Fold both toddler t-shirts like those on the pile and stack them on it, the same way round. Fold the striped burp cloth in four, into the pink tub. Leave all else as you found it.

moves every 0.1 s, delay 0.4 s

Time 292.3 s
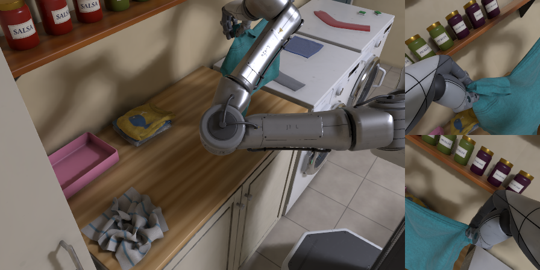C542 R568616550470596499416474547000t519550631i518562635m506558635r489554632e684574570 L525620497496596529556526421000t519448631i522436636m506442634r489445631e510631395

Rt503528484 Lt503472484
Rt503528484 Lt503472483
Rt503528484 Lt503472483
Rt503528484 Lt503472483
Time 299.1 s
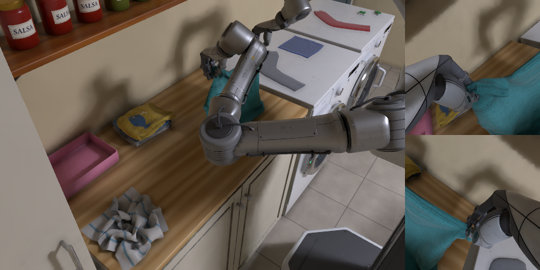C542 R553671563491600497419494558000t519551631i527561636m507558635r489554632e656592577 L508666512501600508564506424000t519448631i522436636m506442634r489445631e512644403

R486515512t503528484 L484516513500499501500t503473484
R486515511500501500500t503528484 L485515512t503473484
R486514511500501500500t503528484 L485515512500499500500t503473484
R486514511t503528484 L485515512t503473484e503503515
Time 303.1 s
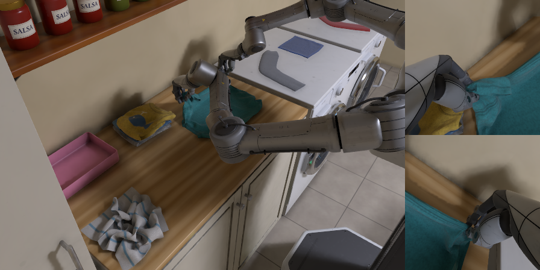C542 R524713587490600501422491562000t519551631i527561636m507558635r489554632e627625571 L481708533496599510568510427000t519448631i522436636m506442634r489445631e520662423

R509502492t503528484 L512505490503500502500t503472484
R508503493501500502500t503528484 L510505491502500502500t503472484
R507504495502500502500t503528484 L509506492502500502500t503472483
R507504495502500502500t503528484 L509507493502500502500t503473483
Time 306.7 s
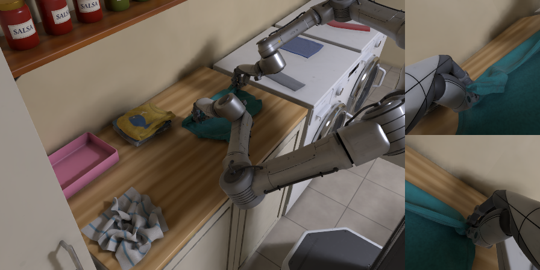C542 R538722576480597512428477566000t519551631i527561636m507558635r489554632e634627575 L499722519483596524565529430000t519448631i522436636m506442634r489445631e527683400

Rt500505498i495491496m500497498r500505500 L502499499t499496498i501512496m500502499r499496500
R502499499t498488502i496501499m500505500r500508500 L502499498t498512503i502501499m500495501r500491500
R502498498t498489503i498498499m500502500r500505500 L502498498i502503499m500497501r500495500
Rt497486503i499501500m500505501r500506500 L502498498t497515503i501500499m501494501r500494500
R502498498t499493502 L503498498t499507501i501500500m500498500r500499500
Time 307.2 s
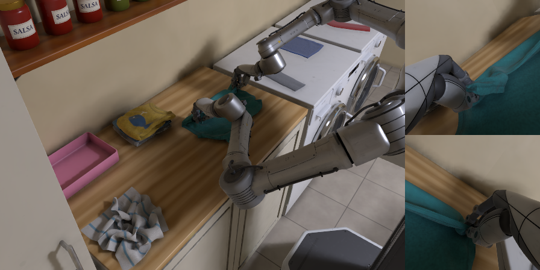C542 R538722576480597512428477566000t519551631i528561636m506558635r489555632e634627575 L499722519483596523565529430000t519448631i522436636m506442634r489445631e527683400

Rt499494500i500506500m500505500r500506500 Lt499505500i500496500m500496500r500496500
R502498499t500501500i500501500m500500499r500501500 L502497499t500499500i500498500m500499500r500499500
R502497499t500498500i500504500m500503500r500503500 L502497498t500502500i500495500m500496500r500496500
R502497498t500499500i500501500m500501500r500501500 L502497498t500501500i500498500m500499500r500498500
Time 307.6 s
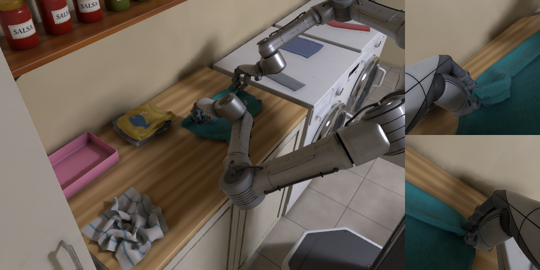C542 R538722575480597512428477566008t516538634i525562635m506563636r489562631e635627575 L499721518483596523565529430009t516462634i525438635m507437635r488437631e527683399

R501495498500499499500t499496500i500505500m500505500r500505500 L502495499499500500500t499504500i500496500m500496500r500495500
R501492499500498497500t500499500i500501500m500501500r500501500 L502492499498500499500t500501500i500499500m500499500r500499500
R501488499499498496500t500497500i500503500m500503500r500503500 L502488499497500499500t499504500i500496500m500496500r500496500
R501485499499498497500t500499500i500501500m500501500r500501500 L501484499497499499500t500501500i500499500m500499500r500499500
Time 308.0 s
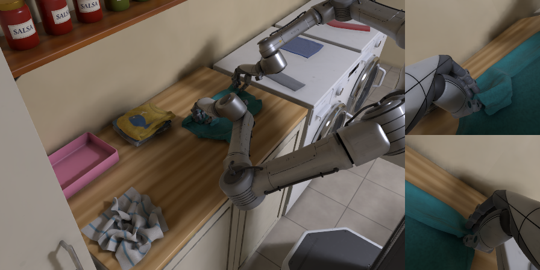C542 R539721575480597512428477566014t516535635i525566635m506566635r489566631e635627575 L500721518483596523565529430014t516465634i525434635m506434635r488434631e527683399

R501483499499498497500t499496500i500504500m500504500r500504500 L501481499497499499500t499504500i500496500m500496500r500496500e491485507
R502481499499498497500t500499500i500501500m500501500r500501500 L502480499497500499500t500501500i500499500m500499500r500499500
R502480499499498496500t499496500i500503500m500503500r500503500 L502479499497500499500t499504500i500496500m500496500r500496500
R502481498500498496500t500499500i500501500m500501500r500501500 L502480499497500499500t499506500i500494500m500494500r500494500
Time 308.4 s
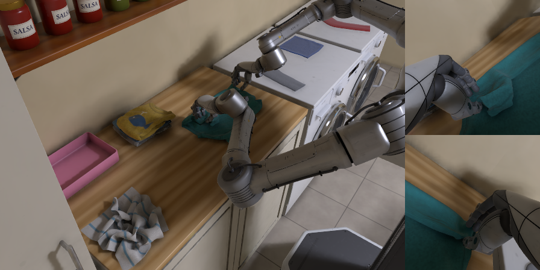C542 R539718575483598510426481564020t516532635i525569635m506569635r489569631e635624575 L500717517484597520566526429021t515468634i525431635m506431635r488430631e526681399

R503482497499498497500t499496500i500504500m500504500r500504500 L503482497497500498500t499509500i500491500m500491500r500491500
R505483496498497498500t500500499i500501500m500501500r500501500 L503483496497501498500t498510499i500490500m500490500r500490500
R508483495498497498500t499497500i500503500m500503500r500503500 L505483493498502498500
R511483493498497497500t500499500i500501500m500501500r500501500 L506483490497502498500r500497500
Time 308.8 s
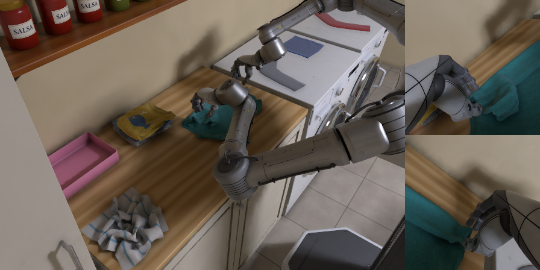C542 R539710575488599509423485562026t515529635i525572635m506572635r489572631e636617575 L501709517485598516567522429027t515471634i525427635m506427635r488427631e522675401

R514483491498497497500t499496500i500504500m500504500r500504500 L506483487497501498500t500501500
R516483489498497497500t500499500i500501500m500501500r500501500 L507483485497501498500
R519484487498497497500t499496500i500504500m500503500r500503500 L508484482497502497500e494485489
R521483487498497498500t500499500i500501500m500501500r500501500 L508484480497502497500e494484487
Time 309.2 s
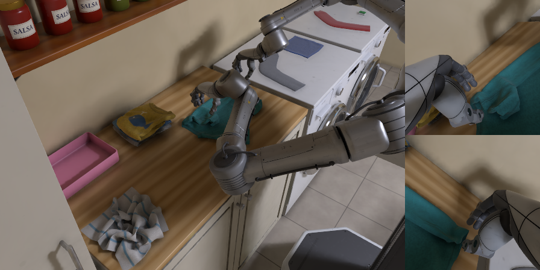C542 R542703573491599507420489559031t515527634i525575635m506575635r489575632e638611576 L502702515489599513566517427049t513482634i525417635m506417635r488416631e520670401

R523483486498497497500t499496500i500504500m500504500r500504500 L509483479497501498500e495486487
R524482484498497497500t500499500i500501500m500501500r500501500 L510483478497501498500e495485486
R525482483498497497500t499496500i500503500m500503500r500503500 L511483477497502497500e496486484
R525483483498497497500t499496500i500504500m500504500r500504500 L510484476e497486482
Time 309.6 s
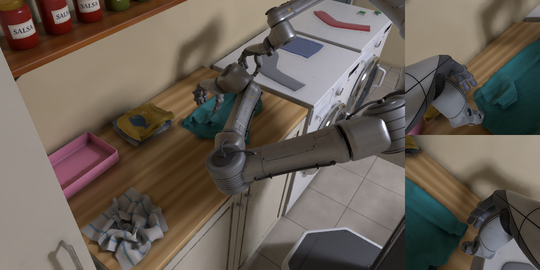C542 R549696568495600504417494556037t514524634i525578635m506578635r489578632e644605577 L505695508492599509565512425050t513482634i525416635m506416635r488416631e517664397

R517489489 L507490484498501499500e498491489
R507495495499499499500 L503496493
hold
hold
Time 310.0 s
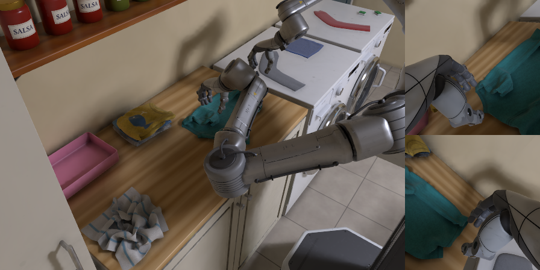C542 R559689562498600501415498552043t514521634i525581635m506581635r489581632e652598578 L509689498496600505564507423050t513482634i525416635m506416635r488416631e515658390

R501500500
hold
L502498499
R502499499
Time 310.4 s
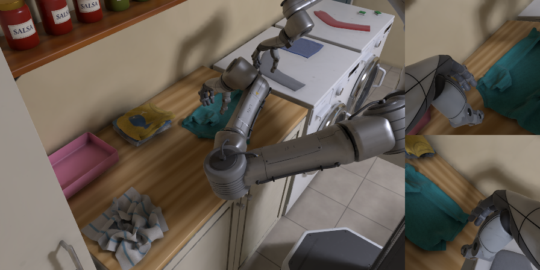C542 R562687560500600500414500551049t513518634i525584635m506584635r489584632e656596578 L511687495496600504563505423050t513482634i525416635m506416635r488416631e515655386

R502499499
hold
hold
R498508499501501502500t500501500i500498500m500498500r500499500 L512508500500499500500t500499500i500501500m500501500r500501500
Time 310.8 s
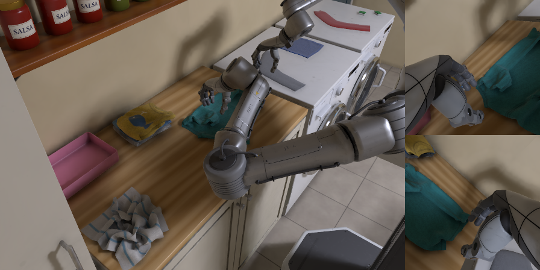C542 R562687560500600500414500551049t513518634i525584635m506584635r489584632e656596578 L511687495496600504563505423050t513482634i525416635m506416635r488416631e515655386

R496517499502502503500t500502500r500498500 L522517501t500496500i499502500r500502500
R496522500503503504500t500505500i500499500m500499500r500497500 L525521502500498500500t500499500i500501500
R496521500503503504500t501509499i500497500m500499500r500497500e486513500 L524520502500498500500t500497500i500502500m500501500r500502500
R496519499503503504500t500502500m500497500 L524519501500498500500t500491499i500505499m500503499
R496519500503503504500t500505499i500496500r500497500 L522518501500498500500t500498500i500503500m500503500r500502500
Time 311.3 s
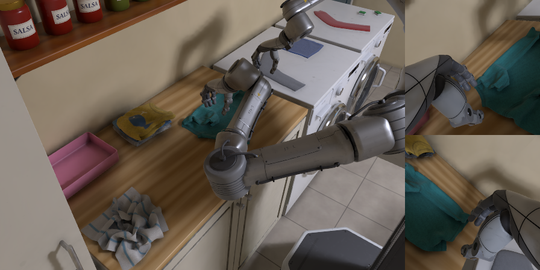C542 R562689560498600501414498552048t513519634i525583635m506583635r489584632e655597578 L514689495496600504564505423049t513482634i525417635m506417635r488416631e515657387

R496519499503502504500t500498500i500499500m500499500r500498500 L520518501500498500500t500497500i500502500m500502500
R497518500503502504500t500501500i500497500m500497500r500497500 L519516501500498500500t500502501i500500501
R498517499503503504500t500502500m500499500 L517516500500498500500r500501500
R498516499503503504500t500499500i500499500m500499500 L516516501500498500500t500495500i500503500m500502500r500502500
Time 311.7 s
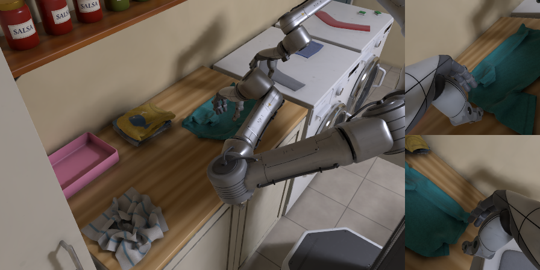C542 R559699560493600505417491555039t514525634i525580635m506580635r489580632e650603578 L524698496496600504566505425039t514475634i525421635m506419635r488418631e518665390

R499516499503503504500t500499500r500498500 L513515501500498500500t500500499i500501500
R499515499503503504500t500506499i500496499m500497499r500497500 L510514500500498500500t500500499i500502500m500501500r500502500
R500515499503503504500t500501500i500499500m500499500r500498500 L508513500500498500500t500502500m500502500
R500515498503502504500m500499500r500499500 L506512500
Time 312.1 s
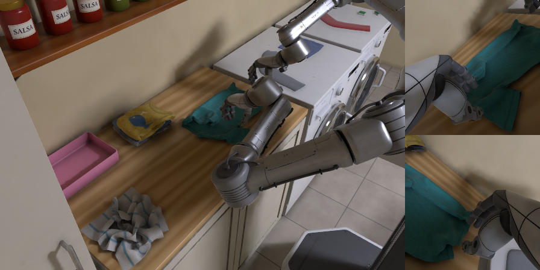C542 R557707560488599509420485558035t515526634i525577635m506578635r489577632e646610579 L531706497496600504568506427039t514476634i525421636m506420635r488420631e521672393

R501514499t500508498i499495499m500497499 L503511500500499500500
R501514500t500499500i500499500m500499500 L502511500e502503500
R501514499t500501500i500499500 L502510500
R501514499t500508499i500496500m500498500 L501510500
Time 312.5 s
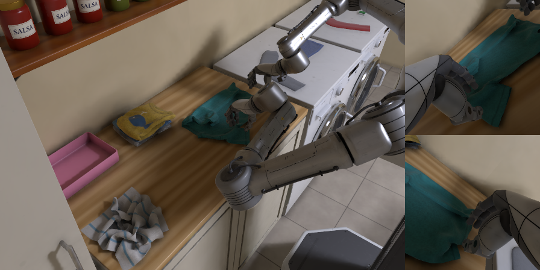C542 R556714560482597514424478560031t515528634i525575635m506577635r489575632e644618579 L535712498496600504570505429036t514475634i525424636m506423635r488422631e524678395

R501513499t499498500i500501500m500501500 L501510499
R501511499t500504500i500497500m500498500 L501509499
R501508499t499494501i500503500m500499500 L501508499
R501505500 L501508499
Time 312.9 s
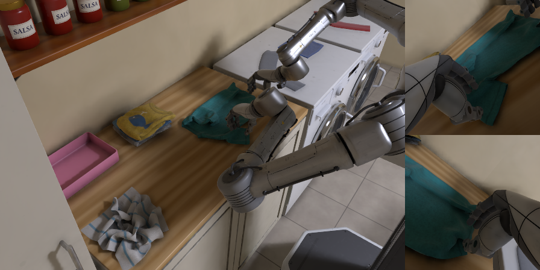C542 R556720560481597515424476560028t515529633i525573635m506575635r489575632e642624579 L535717498496600504571505430036t514476634i525424636m506423635r488422631e525680395

L501506500
R501500499i500501501 L501505500
Rt499497501 L501504500
R502500498t499496501 L501503499
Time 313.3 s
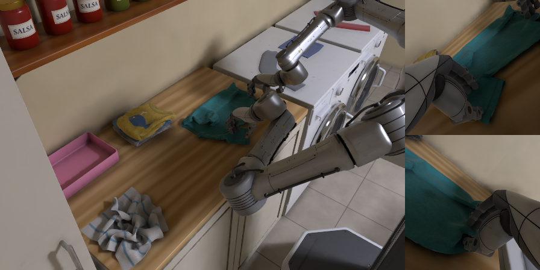C542 R556725560481597515424476560025t515531634i524572635m506574635r489575632e641628578 L536721498496600504571505430036t514476634i525424636m506423635r488422631e527682394

R503500498 L501503499
R504500497t499495501 L501503499
R504500496 L501503500
R505500496t499495501 L500503500
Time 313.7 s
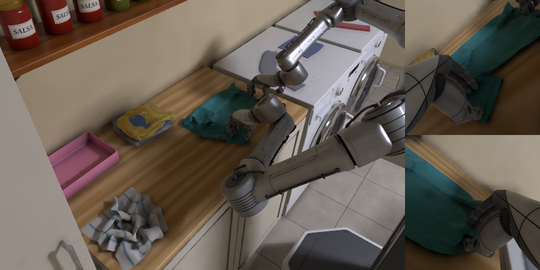C542 R556725560481597515424476560027t515530634i524574636m506573635r489575632e641628578 L536724498496600504571505430036t514476634i525424636m506423635r488422631e527684394

R506501496t499495501 L500502499
R507501495 L501501499
R508501494t499495501 L501502499
R508501494
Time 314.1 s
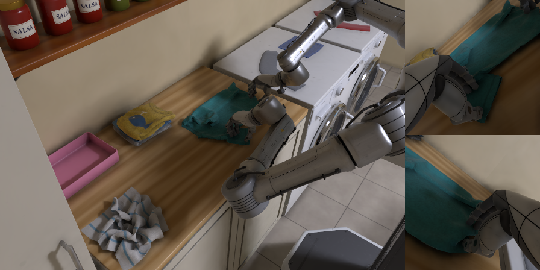C542 R557725559481597515424476560028t515529634i524574636m506573635r489575632e641628578 L536725498496600504571505430036t514476634i525424636m506423635r488422631e528685393

R509501493t499494501 L500502500
R509501493 L500502500
hold
Lt500500501
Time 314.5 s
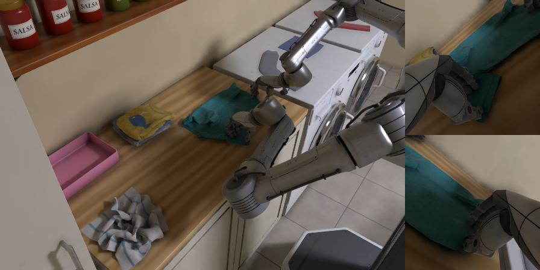C542 R560725557481597515424476560029t515529634i524574636m506573635r489575632e642628579 L536726498496600504571505430035t514475634i525424636m506423635r488422631e528685393

hold
hold
R501502499498498497500t499494500r500499500
R500503499496495494500t499495500i500499499 Lt500501500
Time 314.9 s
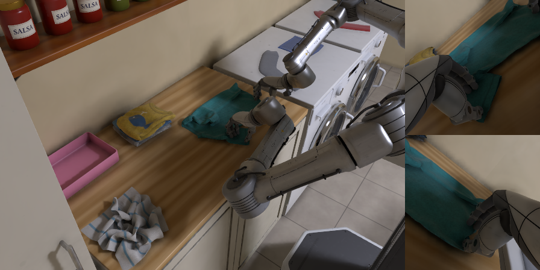C542 R562725555481597515424476560029t515528634i524574636m506573635r489575632e643629579 L536726498496600503571505430035t514475634i525424636m506423635r488422631e528685393

R499503499496494493500i500499500r500499500
R499503499495494493500t499497501i500499500r500499500e496488498
R499503499495494493500t500501500i500498500r500496500
R500502500495494494500t501510498i500493498m500497499r500495500 Lt500499500i500501500m500501500r500502500
R499502500497496496500t501518495i499489497m500494499r500495500 Lt500496499i500503499r500505500
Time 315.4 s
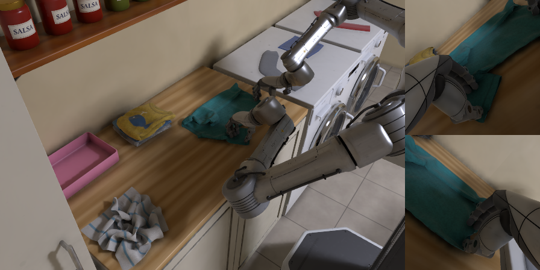C542 R562725555486598511420482558028t515529634i524573635m506573635r489574632e643627579 L536726498496600503571505430035t514475634i525424636m506423635r488422631e528685394

Rt502524492i499486496m500493498 Lt501490498i500506498m500502499r500506500
Rt501517494m500494499r500497500 L500503500t501482496i499510498m500504499r500505500
R501499499500500501500t499507498r500497500 L500502500t502475493i499513497m500507498
Rt499503500i499495499r500497500 L500501500t502472489i498515495m500509497r500502500
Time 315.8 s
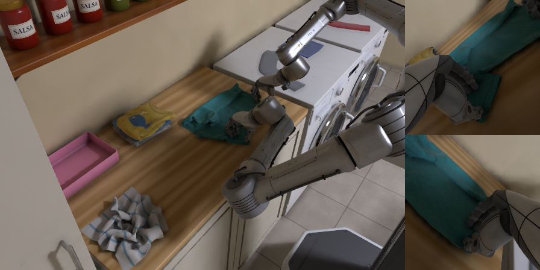C542 R562726554495600503414494551019t516534633i524569634m506572634r489569632e642621578 L536726498496600503571505430035t514475634i525424636m506424635r488424631e528685394

R500499500t498501500i500496499r500497500 L500500501501500501500t501481492i499512496m500508498r500503500
Rt498499501i500496500m500498501r500497500 L500499501t500490496i499509498r500504500
R499499500t498497502i500498500m500499501 L499499501t499491497m500503501r500504500e498496501
Rt498497502r500498500 L499499501t499493498r500504500
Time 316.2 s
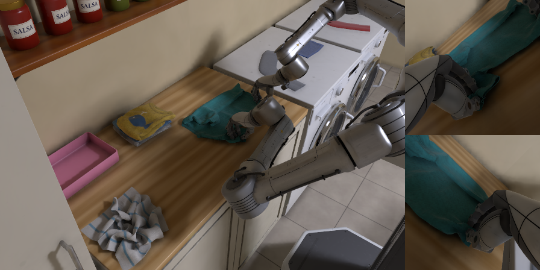C542 R562726554495600503414494551000t519548629i524563633m506565633r489566632e642621578 L535727498496600503571505430004t518454629i524436633m506430633r489429631e528685394

R499500501501500501500t499498501i500499500r500498500 L499500501t499494498i499508498r500504500
Rt499498501r500498500 L499500501t499496499r500504500
R500500500t499499501r500498500 L499499501501500500500t499495499m500501500
R499500500t499500500m500499500 L499500501t499494499r500502500
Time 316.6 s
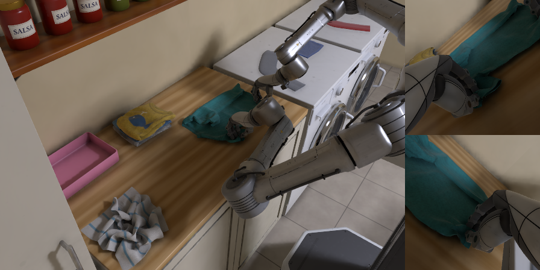C542 R561726555495600503414494551002t518544631i524561634m506564634r489562632e642621578 L535726499495600504571506430000t519452629i524437634m506436633r489434631e528685394

R499500501t500503499i500498500m500498500 L498500501t500490497i499510497m500502500
R498500501t501512496i499494498m500496499r500499500 L498500502t502479490i498516494m500506499r500501500
R498500501t502521491i498489496m500494498 L498500503t502476488i498518493m500507498r500502500
R498500501t503529485i497484493m500491497r500499500 L499500502t503474486i498520492m500507498r500502500
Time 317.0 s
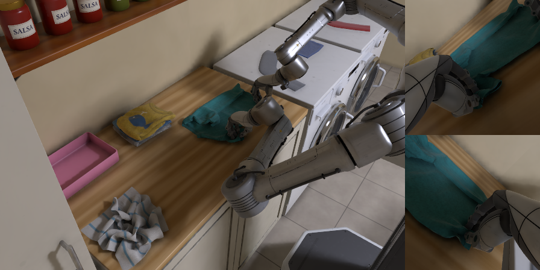C542 R561726555494600504414493551003t517543633i524560634m506564634r489560632e642621578 L534726499496600505571507430000t518453631i524438634m506437633r489438631e528684394

R499500501t503530484i498482492m500491496r500499500 L499500502t503473485i498521491r500502500
Rt503530484r500499500 Lt503474485i496522491m499507497r500502500
Rt503530484m499491496r500498500 Lt503474486r500502500
Rt503528485 Lt502475487m499508497r500502500
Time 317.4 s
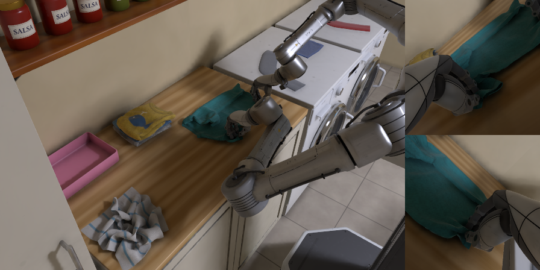C542 R560726556494600504414493551000t518544632i524559634m506561634r489559632e641621578 L533726500495600505571507430000t518452631i524438635m507440633r489440632e528684394

Rt503528485i490485493r500498500 Lt503474486m500509496r500502500
Rt503527485m499490496 Lt503474486i494522490
Rt503527485i492482492 Lt503474486i494523490
R500500500t503527485i497476489 Lt503474485r500501500
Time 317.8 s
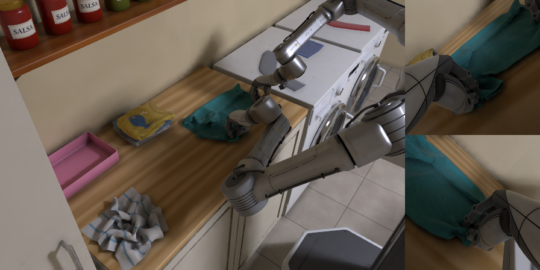C542 R560726556494600504414493551000t519548631i531557634m507560634r489557632e641621578 L533726501496600505571507430000t519449630i527439635m506440634r489442632e528684395

Rt503526485 Lt503474485m500510496
Rt503526486 Lt503473485r500501500
Rt503526486i496476489r500499500 Lt503473485r500501500
Rt503526486 Lt503473485
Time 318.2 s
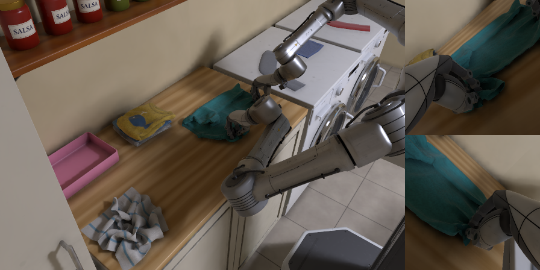C542 R559726556494600504414493551000t519550630i520564636m505558633r489556632e641621578 L533726501495600505571507430000t519449631i530441635m506440634r489444632e528684395

R501500499t503526486 L501500499t503473485r500501500
R501498500499500499500t503526486m501491496 L500496500499500500500t503473484m499511495
R501495500498500498500t503526485i495476489 L500491500498500499500t503472484
R500494500498500497500t503526485 L499488501t503472484
R500493500498500497500t503526485r500499500 L498488501499500499500t503472484
R499493501498500497500t503526485i494476489m499490495 L497489502498500498500t503472484
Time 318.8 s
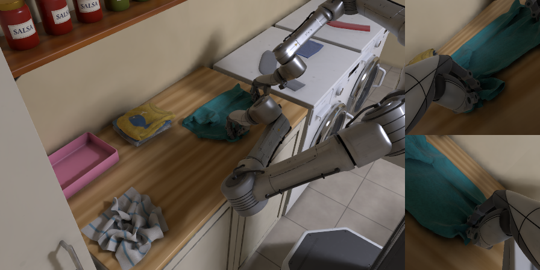C542 R559726556494600504414493551000t519551630i526562636m505558634r489555632e641621578 L533726501495600505571507430000t519449631i530441635m507441634r489446632e528684395

R499493501499500497500t503526485 L496488503498500498500t503472484
R500494500498500497500t503526485 L496488503498500498500t503472484
R499494501498500497500t503526485 L496488503t503472484
R499494502498500496500t503526485 L495488504498500498500t503472484
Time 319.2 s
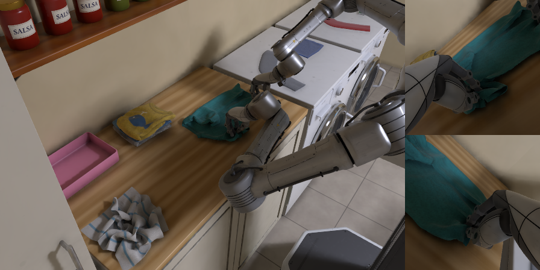C542 R559724556498600501414498551000t519551631i527561636m507559634r489555632e640618578 L532722501497600503571504430000t519449631i530441635m506441634r489446632e526682396

R498494501498500496500t503526485 L494487505498500498500t503472484
R497494502498501497500t503526485 L493487506498500498500t503472484e493486510
R497494502498501497500t503526485 L492487507497500498500t503472484
R497494502498500497500t503526485 L491488507497500498500t503472484
